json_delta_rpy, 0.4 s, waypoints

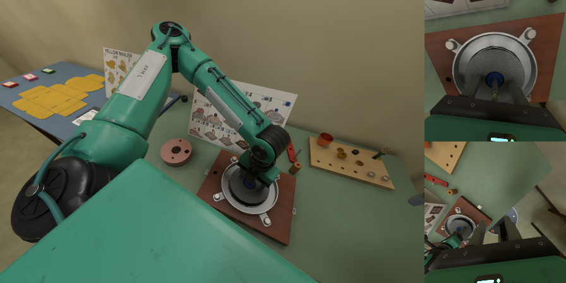R 368 -232 301, 0 0 -100, -49 -87 0, 44. L 369 49 81, -1 0 -100, -17 -99 0, 64. Base. Camera 119 42 549, 54 36 -76, 56 -83 0

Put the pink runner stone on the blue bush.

{"right": {"position": {"x": 0.1, "y": 0.2, "z": -0.1}}, "left": {"position": {"x": 10.3, "y": 1.9, "z": 20.0}, "rotation": {"roll": 0.0, "pitch": 0.1, "yaw": -0.5}}, "base": {"forward": 0.0, "left": -0.1, "turn_left": 0.0}}
